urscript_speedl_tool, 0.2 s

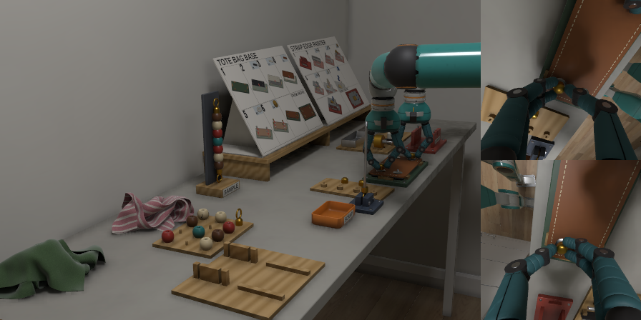R 478 438 1604, 1 100 -1, -97 1 26, 10, tips 0 -15 146, 12 11 146, -12 13 147. L 367 437 1503, 2 100 0, 99 -2 -17, 10, tips 0 14 145, 12 -12 147, -12 -13 146. Base. Camera 484, -1 27 96, 100 3 0

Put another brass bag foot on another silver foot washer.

speedl(in_tool([0.001, -0.001, 0.017, 0.33, 0.01, -0.01]), a=5) # right
rq_move(224) # right
set_thumb([0.000, -0.017, 0.001]) # right
set_index([0.000, 0.014, 0.000]) # right
set_middle([0.000, 0.016, 0.001]) # right
speedl(in_tool([0.003, -0.001, 0.017, -0.34, -0.02, 0.01]), a=5) # left
rq_move(223) # left
set_thumb([0.000, 0.016, 0.001]) # left
set_index([0.000, -0.017, 0.001]) # left
set_middle([0.000, -0.015, 0.001]) # left
set_base([0.000, 0.000, 0.00])
